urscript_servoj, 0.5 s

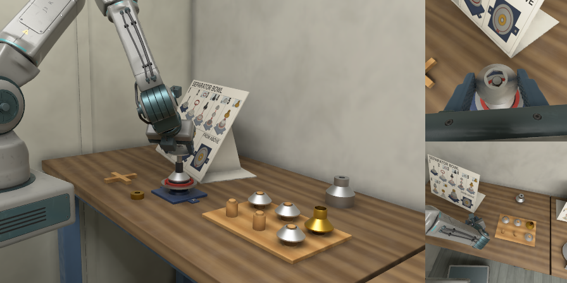R joints -7 37 -47 137 107 69 28, 492 -114 927, 68 36 -64, 48 -88 1, 55. Torso joints 523. Base. Camera -319 -883 1201, 76 61 -22, 63 -77 3
servoj([-0.1147, 0.6490, -0.8282, 2.3832, 1.8601, 1.2077, 0.4801])
rq_move(127)
set_torso([0.523])
set_base([0.000, 0.000, 0.0000])

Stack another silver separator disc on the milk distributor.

servoj([-0.0553, 0.7646, -0.7607, 2.3655, 1.9291, 1.2659, 0.3904])
rq_move(135)
